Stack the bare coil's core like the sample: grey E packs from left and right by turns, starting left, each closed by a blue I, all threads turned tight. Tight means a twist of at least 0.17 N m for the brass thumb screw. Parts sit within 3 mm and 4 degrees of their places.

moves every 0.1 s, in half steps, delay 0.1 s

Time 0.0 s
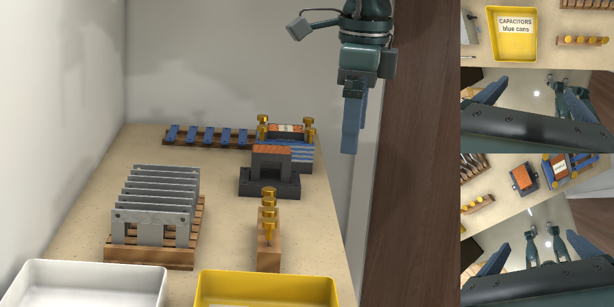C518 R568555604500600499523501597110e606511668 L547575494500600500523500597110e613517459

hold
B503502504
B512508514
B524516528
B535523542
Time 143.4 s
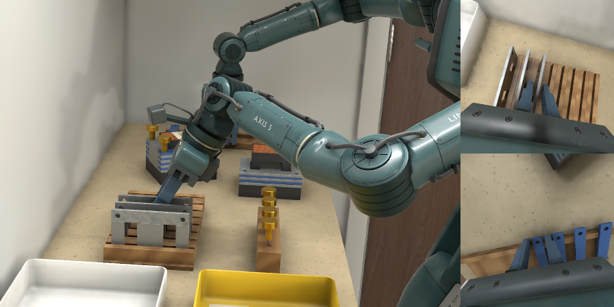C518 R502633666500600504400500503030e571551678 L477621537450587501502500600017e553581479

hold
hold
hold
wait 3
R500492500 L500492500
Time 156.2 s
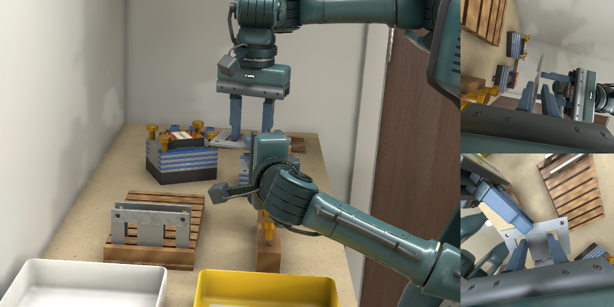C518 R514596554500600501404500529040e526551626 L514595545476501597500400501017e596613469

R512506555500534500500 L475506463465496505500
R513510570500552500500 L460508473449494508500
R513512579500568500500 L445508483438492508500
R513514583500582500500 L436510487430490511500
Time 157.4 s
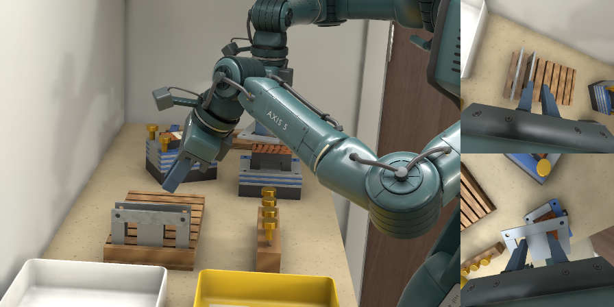C518 R522606603500600500539500592040e554553668 L481608531453586520504480598017e558583466

R514518586500594500500 L477512492469496506500
R513518583502594501500 L489506496485498503500
R511518582502592501500 L497504498
R510524575500580500500
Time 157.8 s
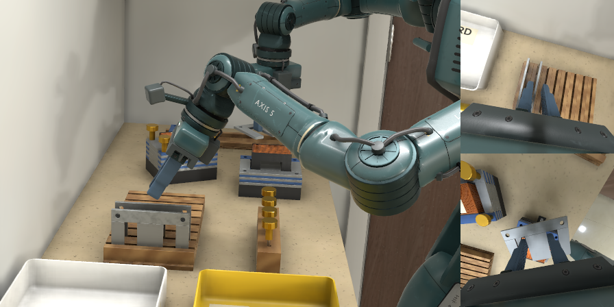C518 R524610621500600500589500545040e571549678 L477611529450587501502500600017e553578473

R508534562500568500500 L500500500500500500500
R508538543500550500500
R505538528500532500500
R503530515502516501500
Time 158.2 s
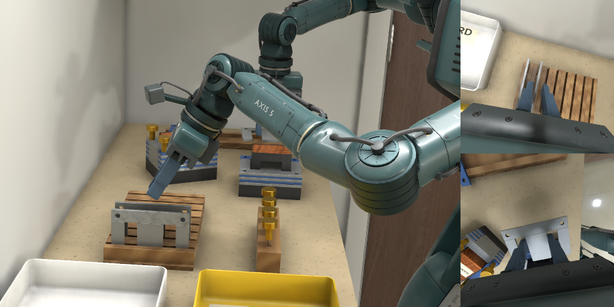C518 R526618633500600500600500501040e581546681 L477611529450587501502500600017e553578473

R502522505
R500512500500502500500
R500504500
R500500500
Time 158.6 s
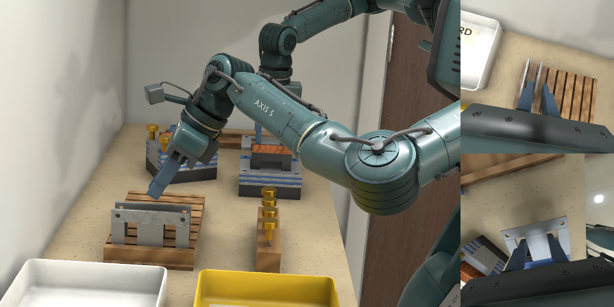C518 R526622634500600500600500496040e581546681 L477611529450587501502500600017e553578473

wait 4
R500496500
hold
hold
hold
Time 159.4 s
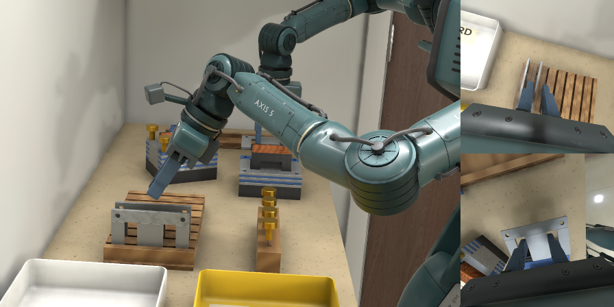C518 R526622634500600500600500496040e581546681 L477611529450587501502500600017e553578473

R500500496
R500502491
R502504485
R500504479
R500504475
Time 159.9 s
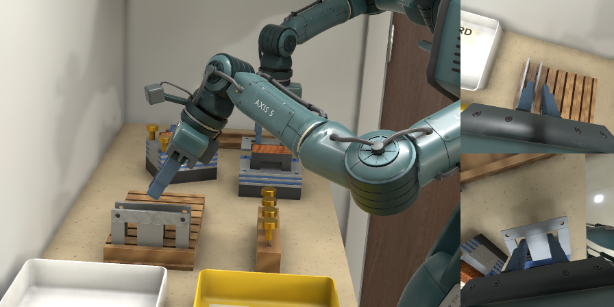C518 R526623632500600500600500496040e580547681 L477611529450587501502500600017e553578473

R500502472
R500500472
R500498472
R499498469
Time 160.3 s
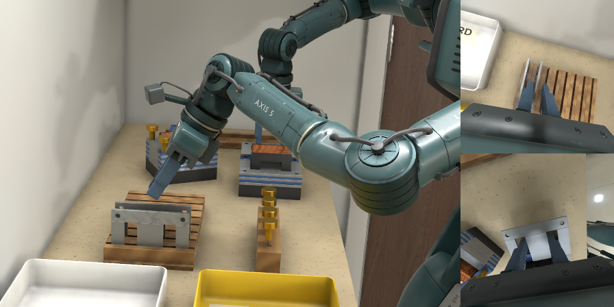C518 R526623627500600500600500496040e576550680 L477611529450587501502500600017e553578473

R497498469e477506492
R499500469e477502492
R499500474e482508492
R501502482e488508493
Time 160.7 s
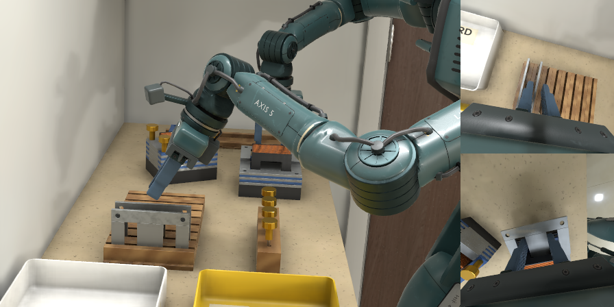C518 R526623620500600500600500497040e571551678 L477611529450587501502500600017e553578473

R500500491
R500500496
hold
hold
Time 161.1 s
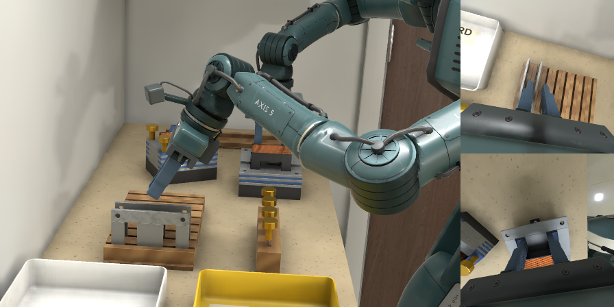C518 R526624618500600500600500496040e570552677 L477611529450587501502500600017e553578473

hold
R500498500500500500510
R500498500500500500508
hold
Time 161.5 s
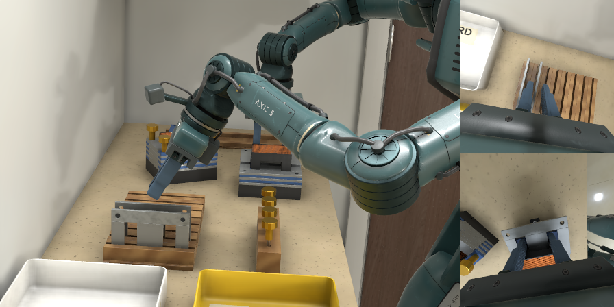C518 R526624618500600500600500497048e569552677 L477611529450587501502500600017e553578473

hold
R501498503
R501494503
R500488504
R500484512500498500500
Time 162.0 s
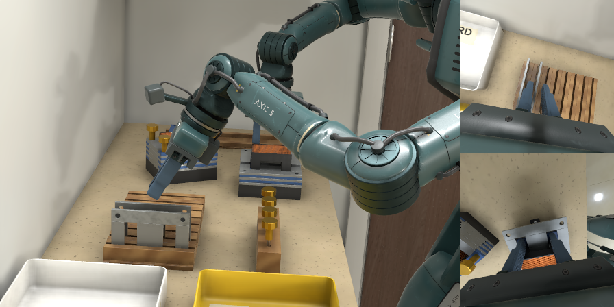C518 R526623618500600500600500497048e570552677 L477611529450587501502500600017e553578473

R502486529
R503492548
R502500557
R500508553
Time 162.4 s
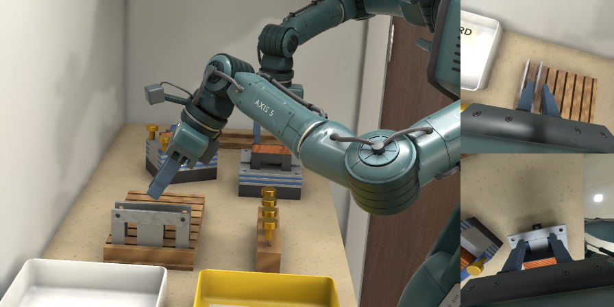C518 R526620625500600500600500497048e577548680 L477611529450587501502500600017e553578473

R500514537
R500518512
R501514494
R500508484
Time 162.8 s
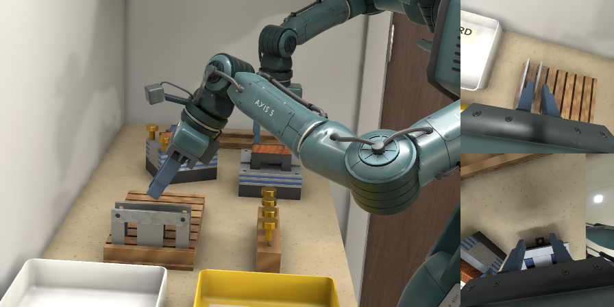C518 R526623631500600500600500497048e579547681 L477611529450587501502500600017e553578473

R499502477
R500500472
R498498471
R499500474
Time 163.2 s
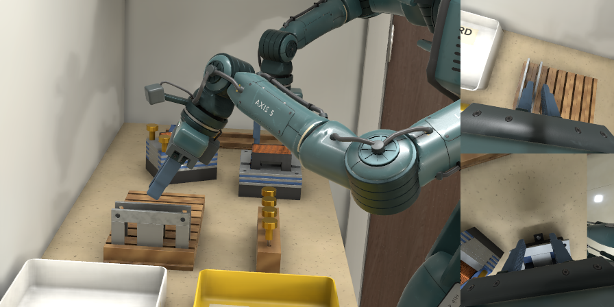C518 R526624627500600500600500497048e576549680 L477611529450587501502500600017e553578473

R499500481
R500500488
R500500496
hold
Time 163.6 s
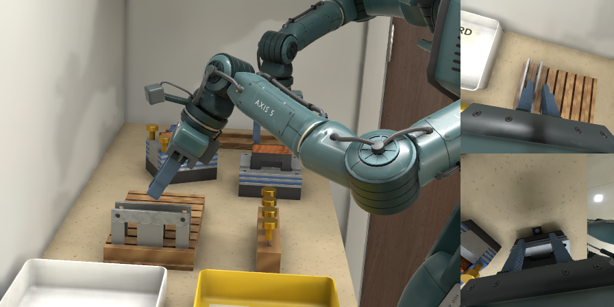C518 R526624623500600500600500497048e573551679 L477611529450587501502500600017e553578473

hold
hold
hold
R500502500
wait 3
R501492503
R498484508500496500500
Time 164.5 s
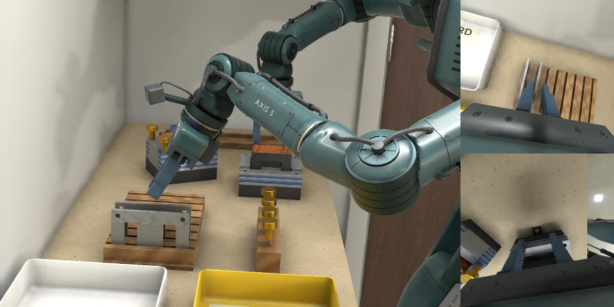C518 R526624623500600500600500497048e573551678 L477611529450587501502500600017e553578473

R493478517500482500500
R488478525500466500500
R479484537500446500500
R473490544500426500482
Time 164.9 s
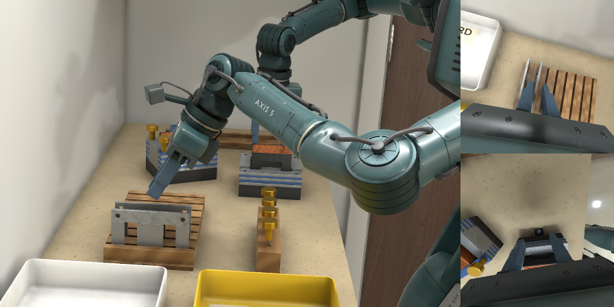C518 R524620627500600500599500516048e576548680 L477611529450587501502500600017e553578473

R468498549500414500500
R464504551500406500500
R464508551500404500500
R464508551502404501500
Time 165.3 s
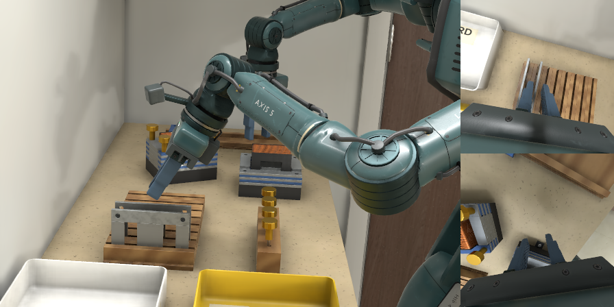C518 R518619636500600500576500565030e577548680 L477611529450587501502500600017e553578473

R464506551502404501500
R464506551500404500500
R465508549500404500500
R465508549502404501500
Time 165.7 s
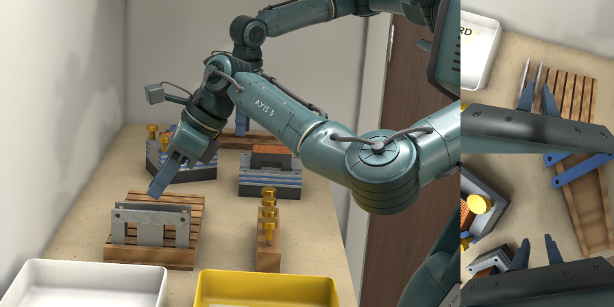C518 R510621647500600500516500599030e576548680 L477611529450587501502500600017e553578473

R464506551502402501500e484500496
R464506551500404500500
R464504551500404500500
R467508550502404501500
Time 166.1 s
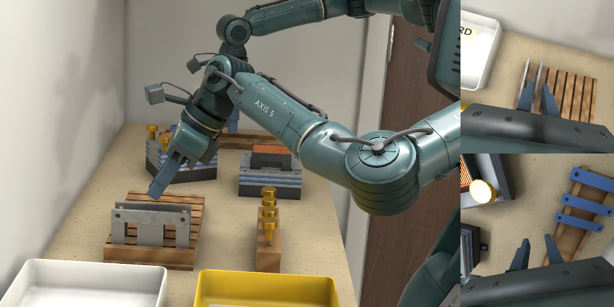C518 R503622658500600499448501585030e573549679 L477611529450587501502500600017e553578473

R465508549502406501500
R467510546502410501500
R473514540502424501500
R481518530502442501500
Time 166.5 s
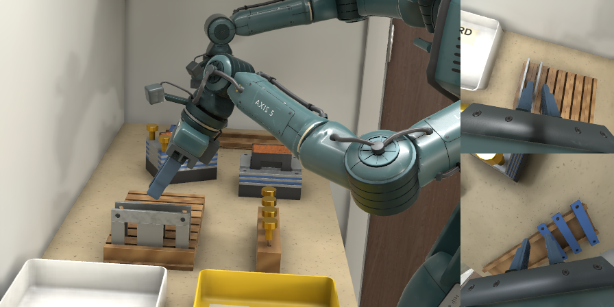C518 R495624668500600499405500532030e568551676 L477611529450587501502500600017e553578473

R487518518500464500500
R492514509500484500500
R498508503502494501500
hold
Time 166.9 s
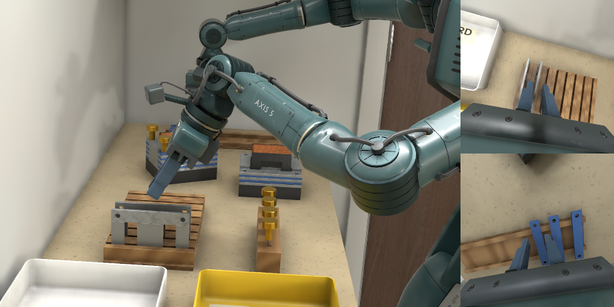C518 R492628673500600499400500503030e565554675 L477611529450587501502500600017e553578473

hold
R500500500
L500502500
R498502495 L500510500
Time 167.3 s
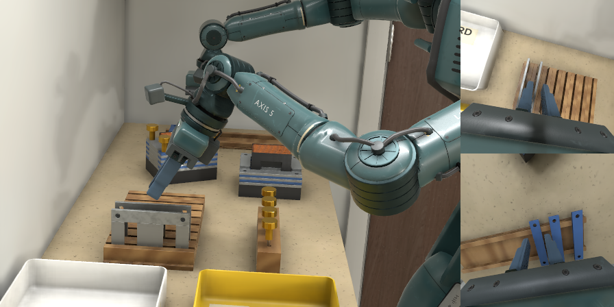C518 R492628673499600500400499503030e565554675 L477611529450587501502500600017e553578473

R499506486501500498500 L501520498
R499512477503500499500 L501532498
R499516469504500500500 L500542500
R499516474504500500500 L500538500
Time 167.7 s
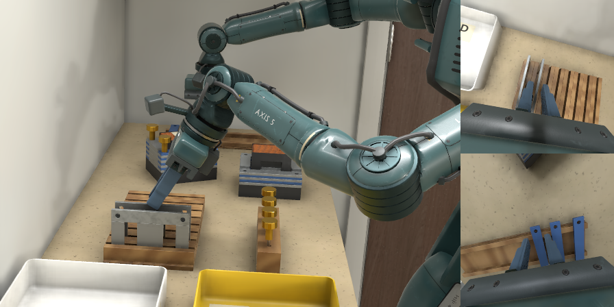C518 R492630670500600502400500503030e565554674 L477616529450587501502500600017e554580473

R499516481 L500528500
R500512491
R499508497
hold
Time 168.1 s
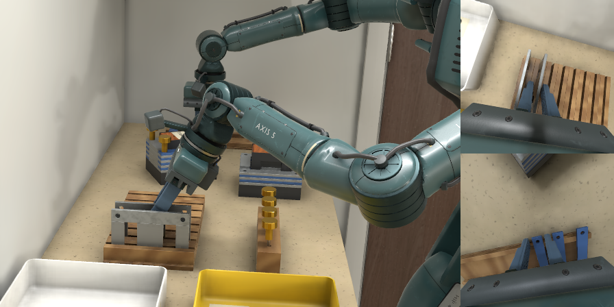C518 R492633666500600503400500503030e564556673 L477621529450587501502500600017e555583474

L500500500
R500500500500500500480 L500500500500500500483
hold
hold
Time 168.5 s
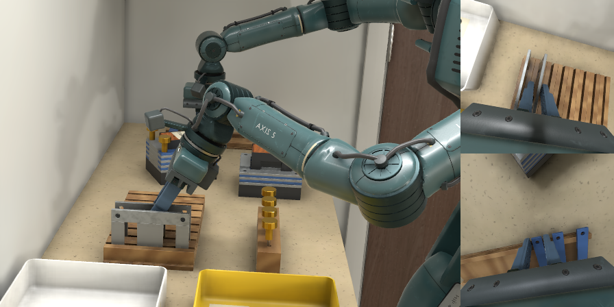C518 R492633666500600503400500503021e563556673 L477621529450587501502500600011e555583474

hold
hold
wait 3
R500492500 L500494500
R500482500 L500486500
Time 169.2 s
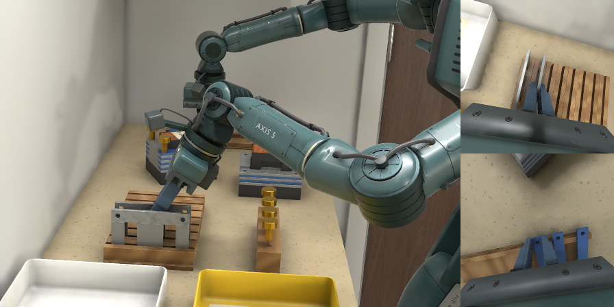C518 R492633666500600503400500503020e563556673 L477621529450587501502500600005e555583474

R500466500 L500470500
R501454498500502500500 L500456500e490478494
R504446484500510500500 L503448502504500500500
R509442468500518500500 L509446505512502500500
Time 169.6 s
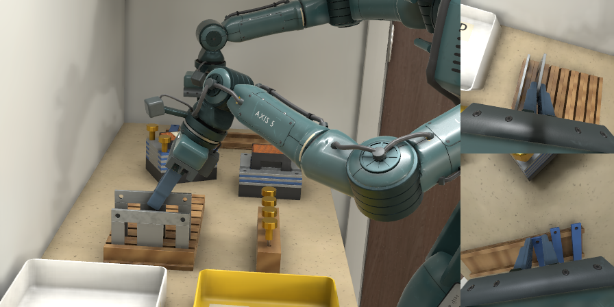C518 R492625666500600503400500504020e565554674 L477614529450587501502500600005e554580473

R514448446500532500500 L516448512525504496500
R520458424500544500500e501482503 L523452516538504494500
R525472404500556500500e492488498 L533462523548506493500
R529480388499566502500 L540468527557508493500
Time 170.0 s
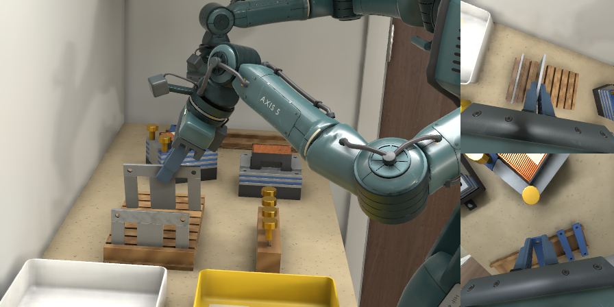C518 R496615653500600503405499530020e566550675 L481604532454586522504478597005e555579469

R533486381499572502500 L546478528560508492500
R532488378497572501500 L548484529560508491500
R532488378497572501500 L550490529560508491500
R531488380497572501500 L550490529560508491500
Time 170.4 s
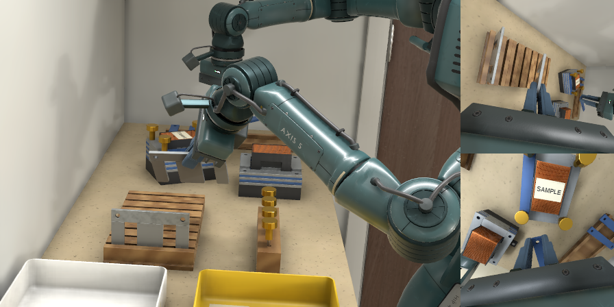C518 R502612627501600502432499574020e562551673 L491600538462570560507438578005e565589462

R531488380497572501500 L553492528562508492500
R531492384497570501500 L553490528562508492500
R528502401497562501500 L552490525560508491500
R523512419497550501500 L551488524558508491500
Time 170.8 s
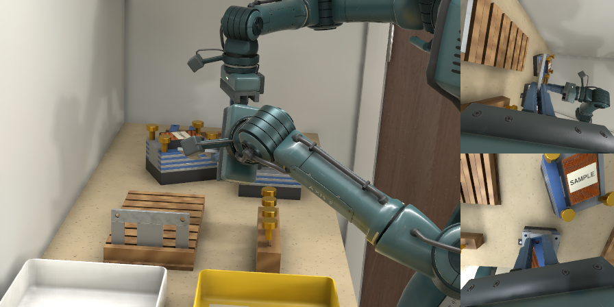C518 R509610602500600501478499597020e552555666 L502598544470538587505409542005e579602462

R515520442497536501500 L546490519553506491500
R510524462498524499500e482510478 L541490516548504493500
R505522482498514499500 L530494512533504494500
R501516494 L518496508520504497500
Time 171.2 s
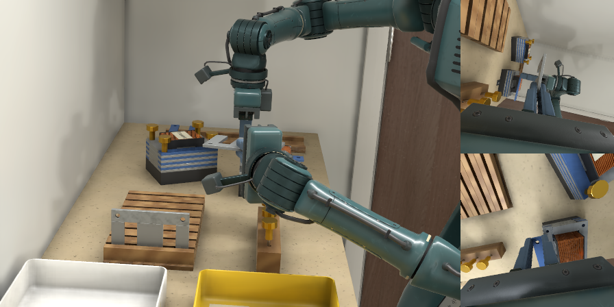C518 R512615591500600500503500600020e546559658 L512596548475503597500400503005e594612469

R500510500500500500500 L507496504510502499500
hold
hold
hold
R502504505
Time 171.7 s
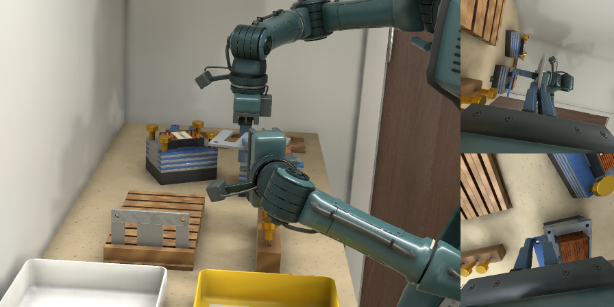C518 R512616591500600500503500600020e546559658 L513595548476499597500400499005e595613471

R502510513
R503516523
R502522529
R501522526
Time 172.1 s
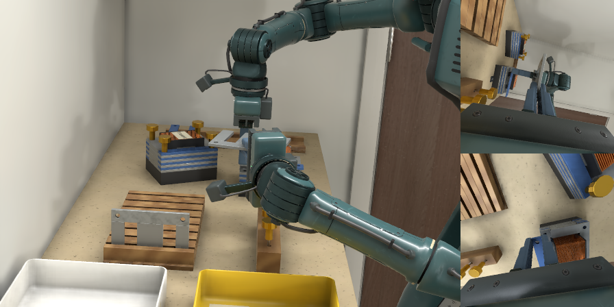C518 R512620595500600500503500600020e549560661 L513595548476500597500400499005e595613471

R501518519
R500510512
R502506505
R501502503
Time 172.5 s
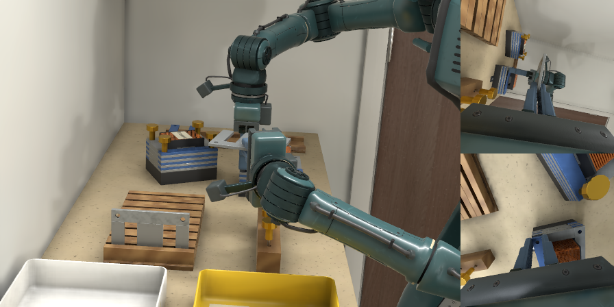C518 R513622598500600500503500600020e550560663 L513595548476500597500400500005e595613471

hold
L500498500502500501500
hold
hold
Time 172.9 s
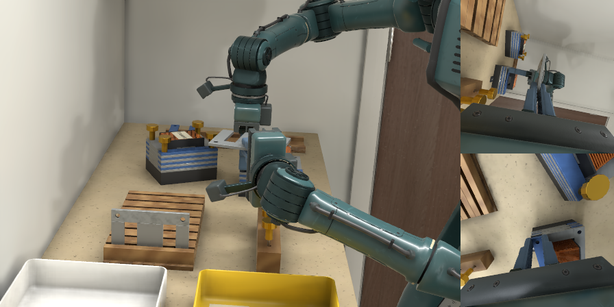C518 R513623598500600500503500600020e551560663 L513595548476499597500400499005e595613471

R500500500500500500510
R500500500500500500505
hold
hold
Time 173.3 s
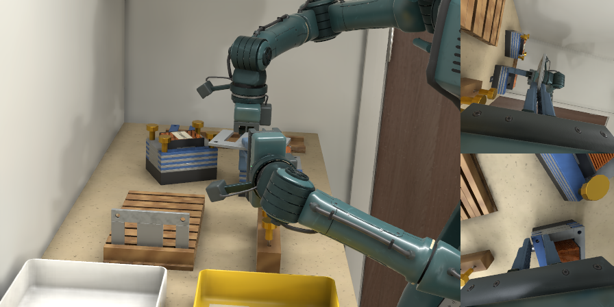C518 R513623598500600500503500600025e551560663 L513595548476499597500400499005e595613471

R500498500
R500492500
R498482499
R497464501
R497448501
